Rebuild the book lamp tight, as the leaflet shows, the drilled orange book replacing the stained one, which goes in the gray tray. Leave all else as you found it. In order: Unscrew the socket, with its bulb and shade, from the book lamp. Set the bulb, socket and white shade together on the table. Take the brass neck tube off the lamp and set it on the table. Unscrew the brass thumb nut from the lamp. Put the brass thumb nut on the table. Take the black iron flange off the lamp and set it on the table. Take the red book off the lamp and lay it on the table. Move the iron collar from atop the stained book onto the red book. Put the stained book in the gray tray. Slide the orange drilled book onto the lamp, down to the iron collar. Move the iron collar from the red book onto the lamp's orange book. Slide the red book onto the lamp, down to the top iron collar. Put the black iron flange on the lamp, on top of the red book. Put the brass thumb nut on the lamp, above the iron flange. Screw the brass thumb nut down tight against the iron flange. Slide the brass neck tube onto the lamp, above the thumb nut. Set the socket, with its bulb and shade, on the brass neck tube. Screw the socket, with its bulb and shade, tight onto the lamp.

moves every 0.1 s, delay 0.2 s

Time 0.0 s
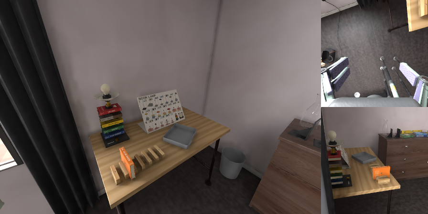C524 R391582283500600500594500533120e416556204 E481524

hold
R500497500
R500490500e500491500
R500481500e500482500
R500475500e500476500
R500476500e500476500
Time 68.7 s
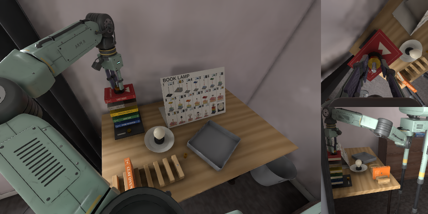C544 R444587375500600500593500463032e421543289 E480544

R499501501500442500500
R499501500500442500500e500501501
R499501500500442500500
R500501500500441500500
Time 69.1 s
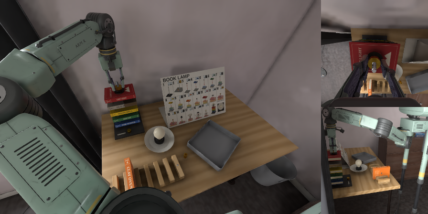C544 R443587375500600500586500551032e421543289 E480544

R500501500500441500500e499502501
R500501500500442500500
R500501500500443499500
R500501500500443499500e499502501
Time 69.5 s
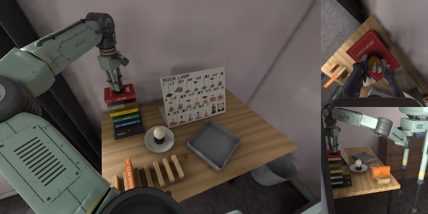C544 R443587375500600500528500596032e421543289 E480544

R500501500500441500500
R500501500500446500500
R500501500500465500500
R500501500500486500500
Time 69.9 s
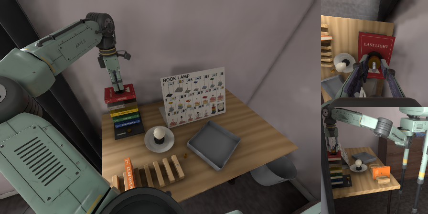C544 R443587375500600500449500586032e421543289 E480544

hold
hold
R500501500500502500511
R500501500500507500500
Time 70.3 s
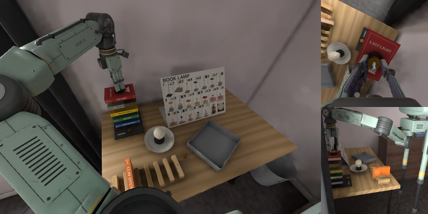C544 R443587375500600500432500573032e422542289 E480544

R500500500500526500500e499504501
R501499500500546500500
R501500500500555500500e496511504
R500500501500557500500
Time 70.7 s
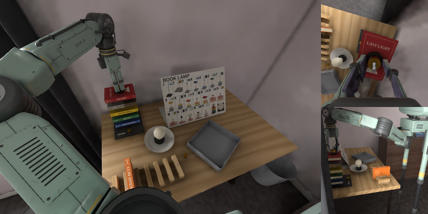C544 R443587375500600500452500588043e421542289 E480544

R500500500500557500500e497510504
R500500500500558500500
R500500500500557500500e498510503
R500500500500558500500
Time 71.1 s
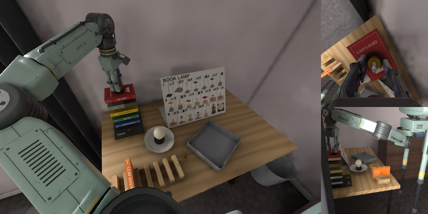C544 R443588375500600500531500595043e420548291 E480544

R500501500500559500500e498509502
R500501500500557500500
R500500500500558501500
R501500500500558501500e500504502
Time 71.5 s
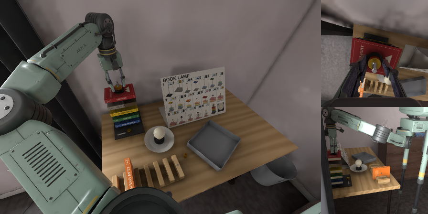C544 R443588375500600500595499531043e419553292 E480544

R501500500500559500500e501494498
R500500499500558500500
R499500499500558500500e499503501
R500501500500558500500e500500500
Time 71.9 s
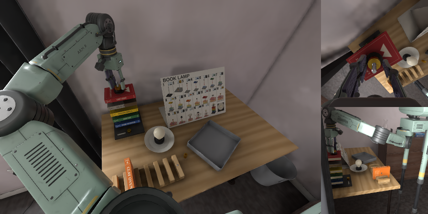C544 R444587375500600500592500460043e419553292 E480544

R500500501500558500500e502493499
R500499500500558500500
R499499499500559500500e499505502
R500500500500559500500e500500499
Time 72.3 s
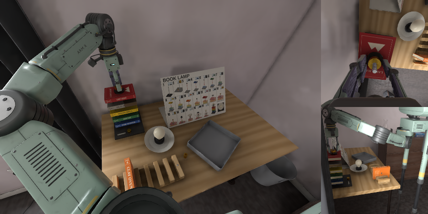C544 R443588375500600500533500406043e419553292 E480544

R500501500500557500500e501494498
R500500500500557500500
R500500500501558500500e499504502
R500500501501557500495e500497498
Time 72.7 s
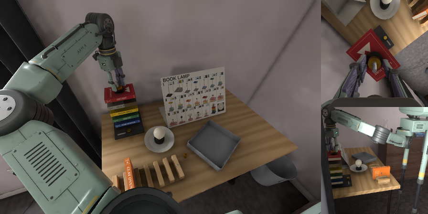C544 R443588375500600500452500412043e419553293 E480544

R500500500500557500500e501494498
R500500500500555500484
R500500500500534500500
R500500500500508500500
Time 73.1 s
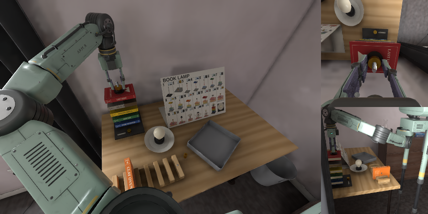C544 R443588375500600500401500484034e419553293 E480544

R500500500500477500500e501494498
R500500501500455500500
R500500501500444500500e502490496
R500500501500442500500
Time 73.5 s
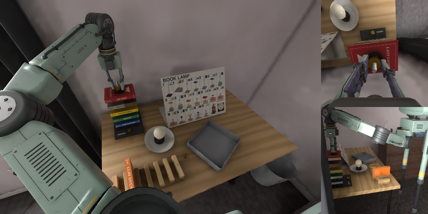C544 R443587375500600500407500464032e419552292 E480544

R500500501500441501500e502488495
R500500501500441501500
R500500501500441501500e503487495
R500500501500442500500
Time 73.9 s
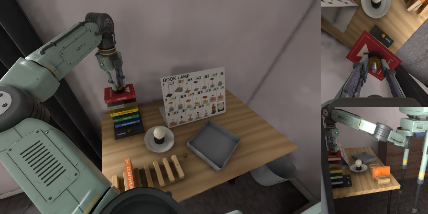C544 R443588375500600500464500407032e420548291 E480544

R500500501500442500500e504487495
R500500500500443500500
R499500500500442501500e501497499
R500500500500442501500
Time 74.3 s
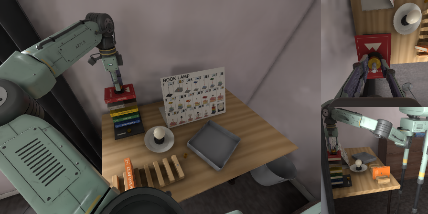C544 R444587375500600500535500406032e421545290 E480544

R500500500500441500500
R500500500500441500500e500500500
R499500500500442500500
R499500500500443500500e499503501
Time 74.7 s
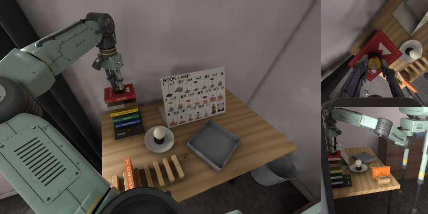C544 R444587375500600500593500463032e421543289 E480544

R500500500500443500500
R500500500500441500500
R500500500500442500500e500501500
R500500500500442500500
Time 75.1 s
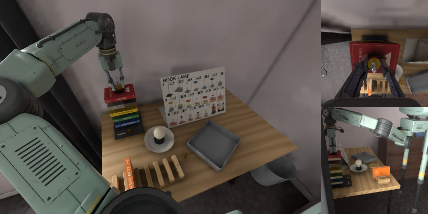C544 R443587375500600500590500543032e421544289 E480544

R500500500500442500500e499502500
R500500500500443500500
R500500500500442500500
R500500500500443500500e499503500
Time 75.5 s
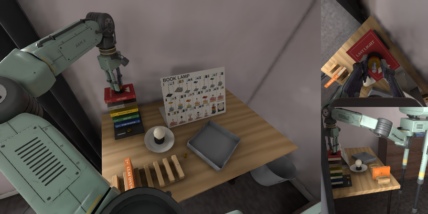C544 R443587375500600500529500596032e421543289 E480544

R500500500500441500500
R500500500500445500500
R501500500501465500500
hold
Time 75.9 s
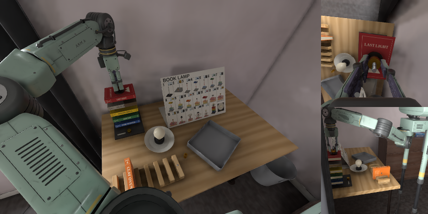C544 R443587375500600500449500586032e421543290 E480544

hold
R500500501500500500500
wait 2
R500500500500500500500
hold
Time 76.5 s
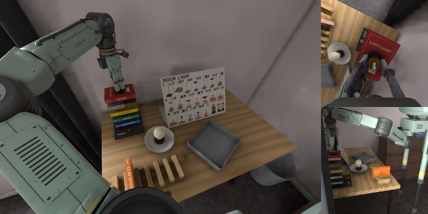C544 R443587375500600500432500573032e422542289 E480544

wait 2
R500500500500502500511
R501500500500507500500
R501500500500525500500
R500500500500545500500e497509503
R500500501500556499500
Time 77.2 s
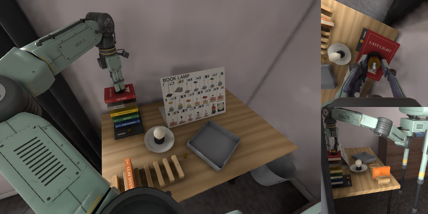C544 R443587375500600500435500576039e421543289 E480544

R500500500500557500500e497511504
R500501500500558500500
R500501500500558500500e497510503
R500500500500557500500
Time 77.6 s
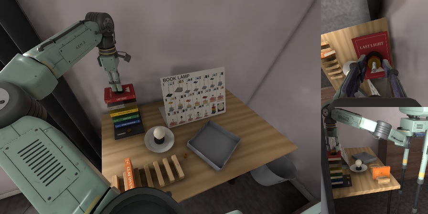C544 R443587375500600500512500599043e420548291 E480544

R500500500500558500500e499508503
R500500500500559500500
R500500500500557500500
R501500500500557500500e499504501
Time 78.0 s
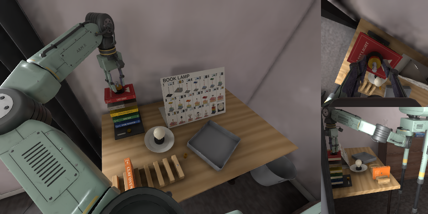C544 R443587375500600500581500558043e419552292 E480544

R501500500500559500500e501494498
R500500500500557501500
R499500499500557501500e499503500
R500500500500559500500e500499499
